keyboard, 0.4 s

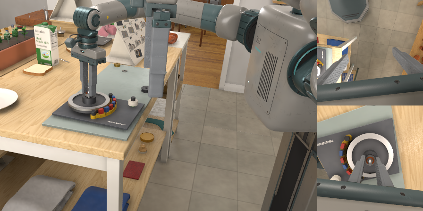R -219 481 1031, -1 100 -1, -79 0 61, 29. L 4 212 544, 0 100 0, 9 0 -100, 128. Base. Camera 565, 3 45 89, 100 -7 0

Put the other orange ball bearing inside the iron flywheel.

R> f5 k1 x29
